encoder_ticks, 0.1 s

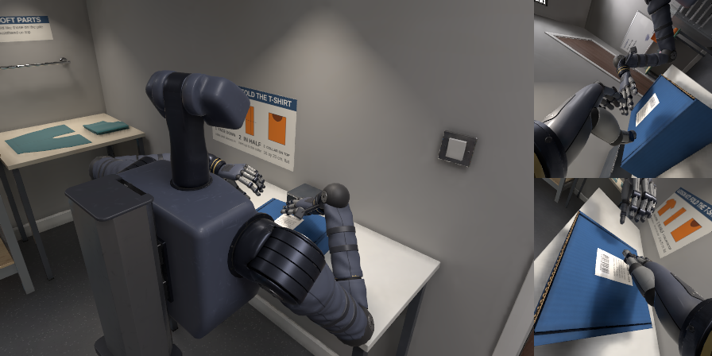R joints 34 11 -31 116 -132 90 159, 468 15 914, 16 10 -98, 28 95 14, 28, tips 55 104 74, 26 141 100, 4 153 102, -18 145 97, -40 122 86. L joints 15 75 -24 113 -28 50 77, 436 210 973, 34 -62 -70, 10 77 -63, 60, tips 15 -10 125, 21 -84 126, 4 -84 125, -13 -85 122, -27 -85 109. Torso joints 647. Base. Camera -316 -515 1549, 67 59 -44, 67 -75 1
2429,2171,1692,3366,541,3076,3859,28,55,104,74,26,141,100,4,153,102,-18,145,97,-40,122,86,2221,2906,1779,3333,1726,2615,2928,60,15,-10,125,21,-84,126,4,-84,125,-13,-85,122,-27,-85,109,647,0,0,2048

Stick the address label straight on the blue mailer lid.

2436,2176,1702,3380,553,3093,3868,28,56,104,74,26,144,96,4,153,103,-18,144,98,-40,123,86,2217,2923,1792,3331,1746,2625,2926,70,15,-3,125,21,-90,126,4,-90,125,-13,-91,122,-27,-91,108,647,0,0,2048
